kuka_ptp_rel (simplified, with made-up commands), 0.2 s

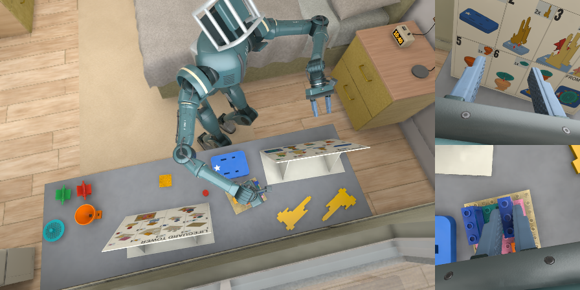R joints 71 53 -67 68 -80 77 -59, 574 -332 96, 17 43 -88, 93 -37 0, 14. L joints 88 51 -78 115 -121 55 43, 552 115 260, 71 -41 -57, -50 -87 1, 55. Torso joints 295. Base. Camera 585 -601 1256, -26 25 -93, 73 69 -2

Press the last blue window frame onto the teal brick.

R: PTP_REL {A1 -0.63, A2 -0.09, A3 -0.15, A4 -0.36, A5 -0.03, A6 -0.26, A7 -0.37}
R: GRIP(0.0)
